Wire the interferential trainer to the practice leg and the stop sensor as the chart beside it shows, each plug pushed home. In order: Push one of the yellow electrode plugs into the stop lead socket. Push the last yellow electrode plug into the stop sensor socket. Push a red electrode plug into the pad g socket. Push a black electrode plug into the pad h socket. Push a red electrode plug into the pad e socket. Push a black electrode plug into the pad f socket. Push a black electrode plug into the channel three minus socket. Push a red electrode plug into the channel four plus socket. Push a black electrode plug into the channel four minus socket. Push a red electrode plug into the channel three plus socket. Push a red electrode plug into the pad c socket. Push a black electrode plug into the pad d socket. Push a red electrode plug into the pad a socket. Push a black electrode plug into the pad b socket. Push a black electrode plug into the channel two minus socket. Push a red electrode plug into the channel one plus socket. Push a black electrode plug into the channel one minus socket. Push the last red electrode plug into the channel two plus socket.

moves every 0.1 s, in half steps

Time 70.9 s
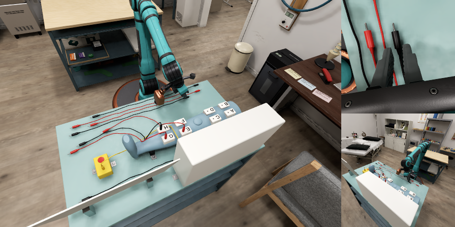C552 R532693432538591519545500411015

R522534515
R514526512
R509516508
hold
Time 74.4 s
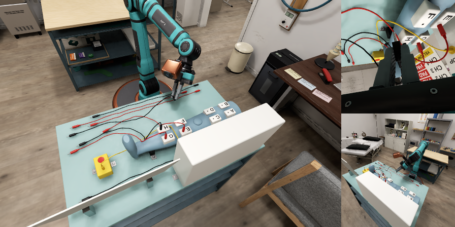C552 R512656391474572435588489453010

R518516448468484528500
R523524449467484526500
R523526449469486525500
R522524450475488520500
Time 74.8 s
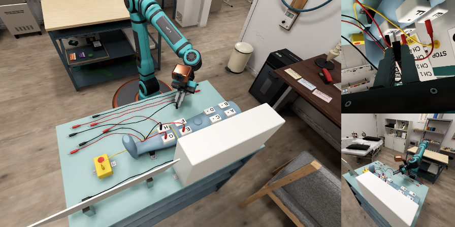C552 R516660381471553420593496464010

R516520449481490515500
R507512451489494509500
R499506457
R497500467
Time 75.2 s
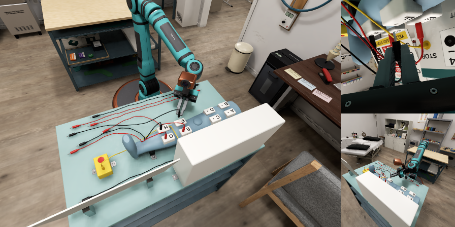C552 R518663372471544415595500468010

R497500477
hold
hold
hold
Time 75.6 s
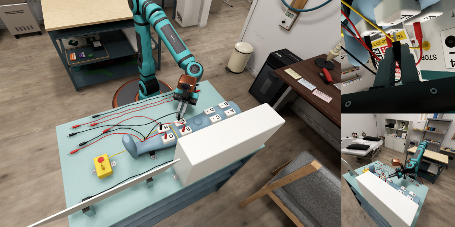C552 R518664369471543415595500468010

hold
R498500501
R498504501
R498510501
